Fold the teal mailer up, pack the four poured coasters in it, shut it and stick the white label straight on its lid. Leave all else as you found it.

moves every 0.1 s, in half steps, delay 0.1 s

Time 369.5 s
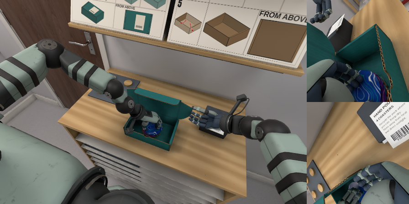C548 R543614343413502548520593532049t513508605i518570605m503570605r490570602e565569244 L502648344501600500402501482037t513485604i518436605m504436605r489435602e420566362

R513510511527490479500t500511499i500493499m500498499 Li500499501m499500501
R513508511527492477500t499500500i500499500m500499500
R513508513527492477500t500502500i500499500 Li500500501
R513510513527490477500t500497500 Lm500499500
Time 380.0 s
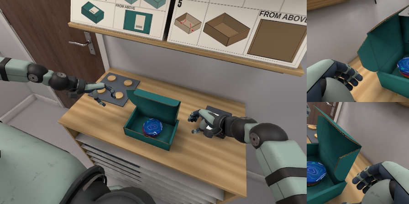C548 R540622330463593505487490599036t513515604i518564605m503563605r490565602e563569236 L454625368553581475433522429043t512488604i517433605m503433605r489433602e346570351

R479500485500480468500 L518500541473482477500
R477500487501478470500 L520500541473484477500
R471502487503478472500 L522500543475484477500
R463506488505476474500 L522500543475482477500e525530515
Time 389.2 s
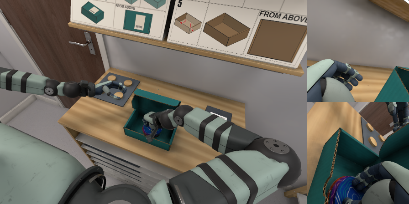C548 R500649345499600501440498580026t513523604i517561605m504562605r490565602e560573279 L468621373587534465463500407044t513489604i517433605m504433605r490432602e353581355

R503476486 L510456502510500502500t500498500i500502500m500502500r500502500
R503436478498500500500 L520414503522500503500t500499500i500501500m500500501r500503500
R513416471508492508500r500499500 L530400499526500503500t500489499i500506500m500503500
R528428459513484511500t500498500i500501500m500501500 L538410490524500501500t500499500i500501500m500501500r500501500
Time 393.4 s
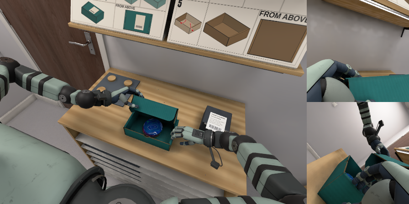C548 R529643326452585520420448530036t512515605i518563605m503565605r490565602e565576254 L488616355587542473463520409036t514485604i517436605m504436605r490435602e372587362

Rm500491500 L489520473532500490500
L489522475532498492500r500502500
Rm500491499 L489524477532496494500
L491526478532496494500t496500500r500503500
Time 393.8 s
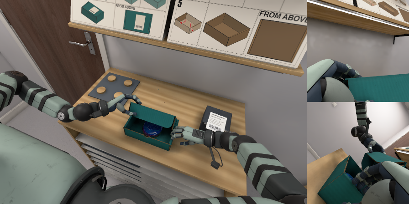C548 R529643326452585520420448530036t512515605i518563606m503565606r490565602e565576254 L486620350590541484466542416036t513485605i517436605m504436605r490435602e373599359

Rm500490499 L491526478532496494500
Ri499500500 L489526479532496494500t496500500
L491526480532494494500r500503500e507550472
Ri499501499m500490498 L491526482532494496500e509546472
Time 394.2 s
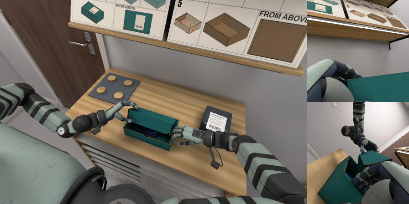C548 R529643326452585520420448530036t512515605i517563606m503565606r490565602e565576254 L485625345592539496471562427037t512485605i517436605m504436605r489435602e375610354

Ri500501499 L491526486530492497500e511540473
L493528486530492497500e513538475
L493528488528494495500r500504499
Rm500490499 L496526490526496495500t498499499
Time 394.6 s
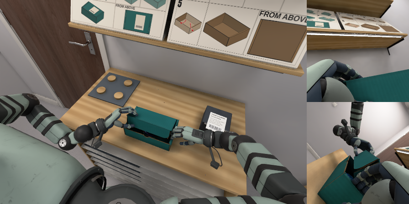C548 R529643326452585520420448530037t512515605i517564605m503565605r490565602e565576254 L483631343593535508476577440037t511486605i517436605m504436605r489435603e377617348

L496522494522496495500
L496522494522496493500e505524480
L494520494508498498500t499499500e495520480
L494512492486498507500
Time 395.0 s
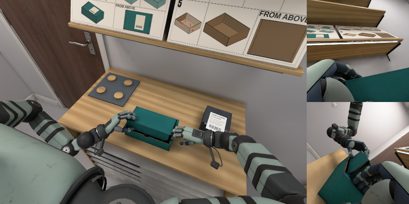C548 R529643326452585520420448530037t512515605i517564605m503565605r490565602e565576254 L483634341594530514480584450037t512485604i517436605m504435606r489434602e378622345

Rm501489499 L494508492471498513500t499499500m500502499r501506499
L494508492465500516500
L494510494465500516500m500504499r501510499
L496512496465500516500t501500500m499505499r500511499
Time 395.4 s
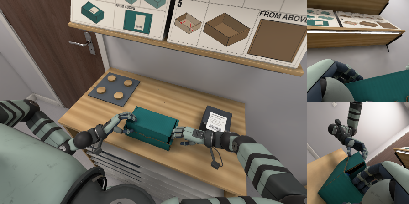C548 R529643326452585521420447530037t512515605i517564605m504565606r490565602e565576254 L482635340591541506473569433037t511485604i517436605m504434605r490430602e376620346

Rm500488498 L496516498463498516500r500513498
L496520500461498516500m499505499r499514498
L496524502467500516500m500505499r499515498
Rm500488498 L498514506476500509500m501500500r499510498
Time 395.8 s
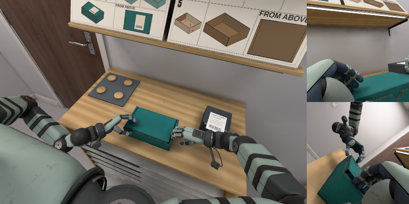C548 R529643327452585521420447530036t512515605i517564605m504564605r490565602e565576254 L482638340586550494467547418035t512485604i517436605m503438604r490440601e375616349

L498512502486498507500m501498501r499505499
L500508500r499503500
L500508500498500502500r499502500
Lr499501501
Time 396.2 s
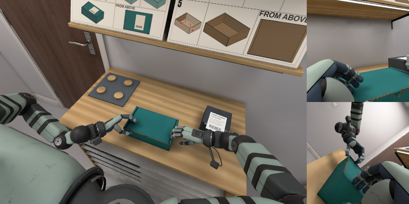C548 R529643327452585520420448530036t512515605i517564605m503564605r490565602e565576254 L482639340585552492466542416036t512485604i517436605m504437605r490441601e374615350

Lr498500501
R502500496494506498500 L500492502500504504500r498499501
R506468494494516498500 L498464506504510508500r498498501e483464521
R510450498498524500500m500491498 L499450514510518509500r499497501
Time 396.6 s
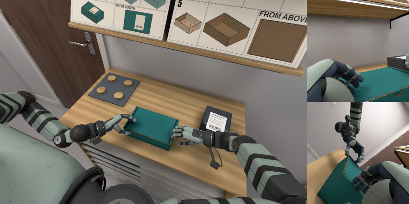C548 R530641326453586521422449535032t512515605i517564605m503556604r490565602e565575250 L482636341583554490462542418036t512485604i517436605m504437605r489440602e373611352

R514452499502532500500m500504501 L495462518517524511500r500496500
R516466501502536502500m500509502 L493480524519526513500r501497500
R520472505504538502500m500509502 L493488528521528515500
R520476507504538502500m500506500 L495490530521528515500
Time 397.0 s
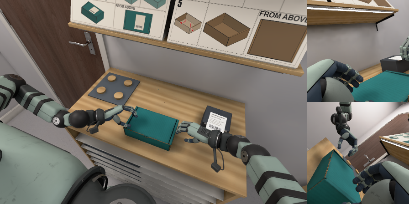C548 R534633327459585533433447553035t512515605i517564605m503561606r490565602e563574237 L481631345575564483444548433036t512485604i517436605m504437605r489436602e368595359

R522476507504538504500 L495490530519528517500
R520476507504538504500 L495490528519528517500
R520476505502538504500 L495488528519528515500
R520474505502538502500 L497488526519528515500
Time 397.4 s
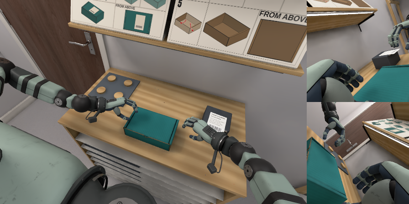C548 R539628330468583545452444568036t512515605i517564605m503564605r490565602e561574228 L480629352562575479426548453036t512485604i517436605m504437605r490436602e367581362

R520474507504538502500 L497490526519528517500
R514480505504530502500 L497490526519528517500
L497490526521528515500
R500498498500504500500 L497490526521526515500
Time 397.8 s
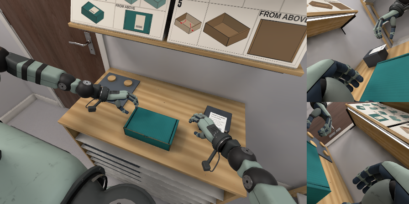C548 R543624331477582553468443575036t512515605i517564605m503564605r490565602e558573222 L480627357548585479413544477036t512485604i517436605m504437605r490436602e370571364

L497490526519526517500
L497490526519528517500e524468505
Re502496506 L497490524519528515500e528470505
L497490524519528515500e532466504
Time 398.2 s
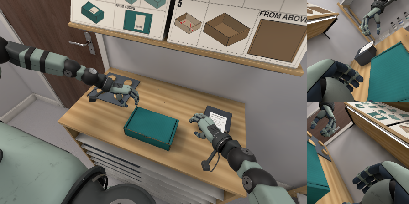C548 R543624331477582553468443576036t512515605i517564605m503564605r490565602e558573222 L479626363534593484406534501036t512485604i517436605m504437605r490436602e375563365

R496498500 L497490526521528515500
L495492524521528517500
L497490524519528517500
L497492518515520513500
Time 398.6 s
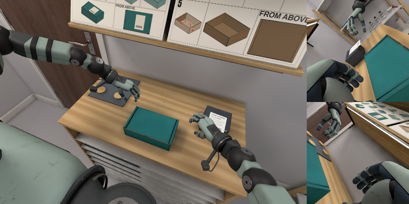C548 R543624331477582553468443576036t512515605i517564605m503564605r490565602e558573222 L478624369520598492405521525036t512485604i517436605m504437605r490436602e383555365

L496496508508510506500
hold
hold
hold
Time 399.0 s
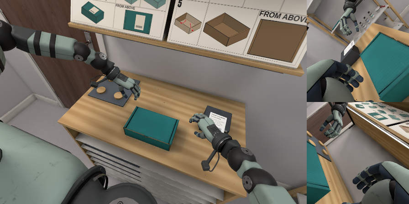C548 R543624331477582553468443576036t512515605i517564605m503564605r490565602e558573222 L478624371517598495406518530036t512485604i517436605m504437605r490436602e385553365

hold
hold
L500498496
hold
hold
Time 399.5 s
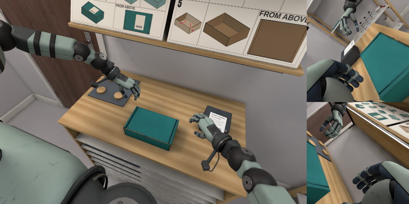C548 R543624331477582553468443575036t512515605i517564605m503564605r490565602e558573222 L478624370517598495406518529036t512485604i517436605m504437605r490436602e385553365

hold
B496500500
B484500500
L496498496 B470500500
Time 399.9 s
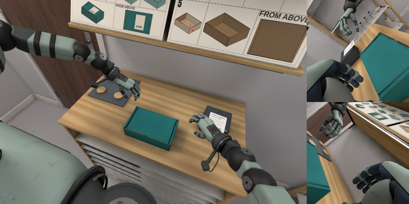C548 R542625330477582552468443576036t512515605i517564605m503564605r490565602e557573220 L478625369517598494406518529036t512485604i517436605m504437605r490436602e384553362

B463500500
B469499500
B483499500
hold
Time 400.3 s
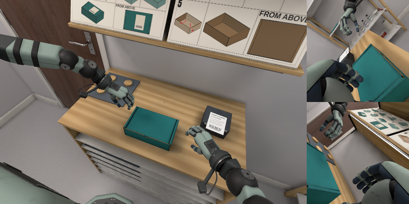C548 R536623314478581554468442575036t512515605i517564605m503564605r490565602e553573208 L472622354518598496406518530036t512485604i517436605m504437605r490436602e380553351

hold
hold
hold
hold
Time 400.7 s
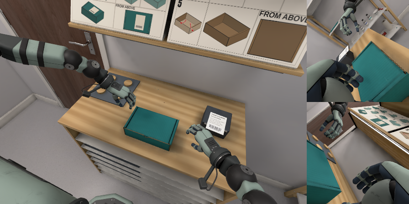C548 R538625319477582552468443576036t512515605i517564605m503564605r490565602e553573209 L473625358517598494406518529036t512485604i517436605m504437605r490436602e380553351

hold
hold
hold
hold
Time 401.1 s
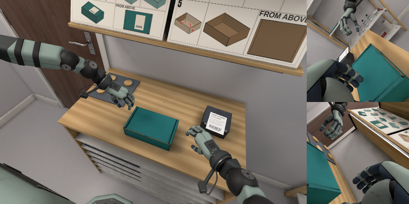C548 R537624317477582553468443575036t512515605i517564605m503564605r490565602e553573209 L473624356517598495406518529036t512485604i517436605m504437605r490436602e380553351

hold
Rt500497500i501503501m500501500r500499500
Rt500490501i501511502m500507501r500492498
Rt500481500i502518501m501516501r501475482
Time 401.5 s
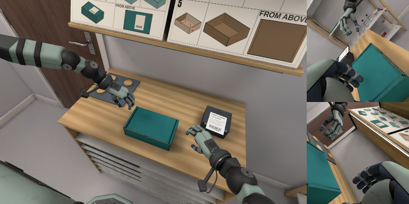C548 R537624317477582553468443575042t512513605i518568606m503565605r490563602e553573209 L473624356517598495406518529036t512485604i517436605m504437605r490436602e380553351

Rt501478498i502518499m502522500r502470465
Rt501483497i502515497m502519499r501480460
Rt500490498r501492473
hold
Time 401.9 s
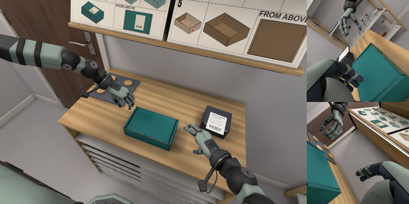C548 R537624317477582553468443576081t513491603i520588604m505588605r491534562e553573209 L473624357517598495406518529036t512485604i517436605m504437605r490436602e380553351

Rt500498500r500499495
Rr500500496
hold
hold
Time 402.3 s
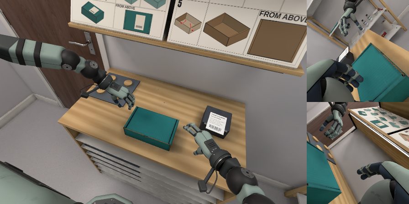C548 R537624317477582553468443575081t513489603i520589604m505589605r491533556e553573209 L473624357517598495406518529036t512485604i517436605m504437605r490436602e380553351

R518504507505508512500t500503501i500492501m500496500
R541510514511518521500t500507501i500488501m500493500
R551516518513522527500t500510501i500486501m500490500
R551514518513522527500t500511500i500488500m500489500
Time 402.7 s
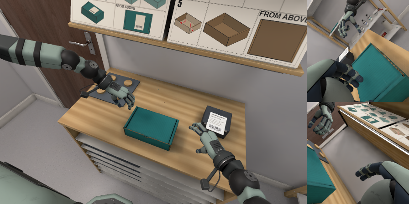C548 R545626320473575560484435574073t513495604i520578605m505583605r491533556e555574212 L473624357517598495406518529036t512485604i517436605m504437605r490436602e380553351

R549514518513522527500t500511500i500489500m500488500
R547512518513522525500t500511500i500489500m500488500
R547512516513522525500t500511500i500494500m500488500
R549512518513522525500t500511500i500495500m500490500
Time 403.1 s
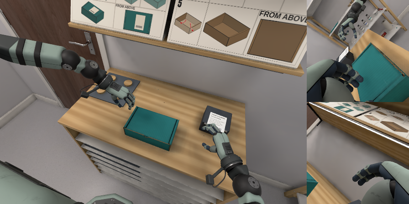C548 R556629325469563571510428568046t513508604i520565605m505569605r491533556e557577221 L473624357517598495406518529036t512485604i517436605m504437605r490436602e380553351

R547514518513520527500t500504500i500497500m500495500
R543512516513520525500t500503500m500497500
R524506509509514516500t500499500i499500500m500499500
Rt500508499i499497500m500496499r500500499
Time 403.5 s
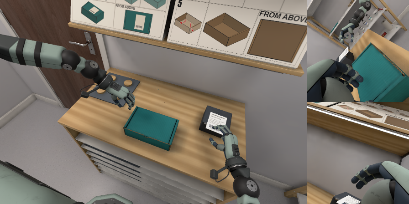C548 R565631328469552580531426560037t513514604i520563605m505563605r491533556e558582230 L473624357517598495406518529036t512485604i517436605m504437605r490436602e380553351

Rt500501500i500499500m500499500r500501500
Rt500503500m500499500
R498498500t500499500m500501500
Rm500501500
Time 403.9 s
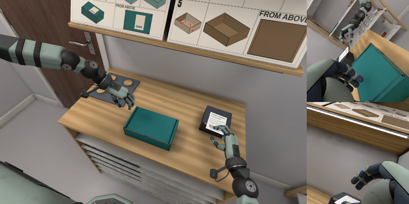C548 R565631328469551580531426560032t513517604i520562605m505561605r491534556e558582231 L473624357517598495406518529036t512485604i517436605m504437605r490436602e380553351

R502512506r500499500
R511534515502498500500
R515542525
R516534533
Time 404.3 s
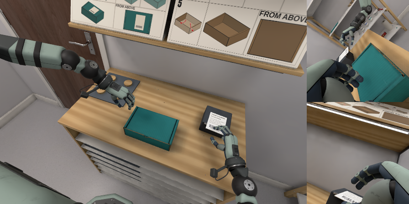C548 R567637331468551580531426559033t513516604i520562605m505562605r491533556e558588238 L473624357517598495406518529036t512485604i517436605m504437605r490436602e380553351

R516518533
R514506531
R509498522
R502498510
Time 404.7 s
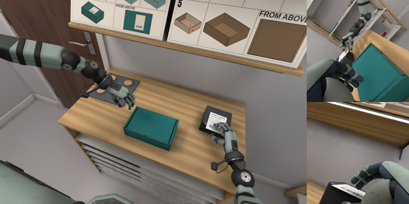C548 R571640338468551580531425559033t513516604i520562605m505562605r491533556e556592245 L473624357517598495406518529036t512485604i517436605m504437605r490436602e380553351

hold
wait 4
R496496496
R496494496
hold
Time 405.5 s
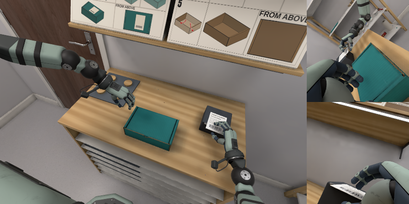C548 R571640338469551580531426559033t513516604i520562605m505562605r491533556e556592245 L473624357517598495406518529036t512485604i517436605m504437605r490436602e380553351

hold
hold
R498496500t500503500i500497500m500497500
R498492500t500504500i500496500m500496500
R498490500i500496500m500496500
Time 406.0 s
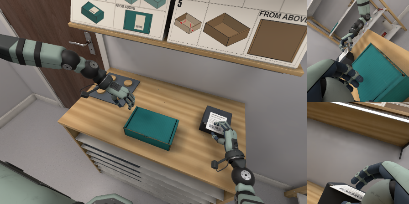C548 R571639338468551580531426559029t513518604i520560605m505560605r491533556e557592245 L473624357517598495406518529036t512485604i517436605m504437605r490436602e380553351

R498490500t500504500i500496500m500496500
R498490500i500496500m500496500
R498490500t500503500i500496500m500496500
R498490500t500503500i500496500m500496500
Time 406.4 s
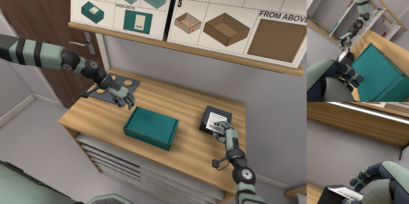C548 R571638339469551580531426559021t513522604i520555605m505555605r491533556e557590244 L473624357517598495406518529036t512485604i517436605m504437605r490436602e380553351

R498490500t500503500i500496500m500496500
Rt500503500i500496500m500496500
Rt499504500i500496500m500496500
Ri500496500m500496500
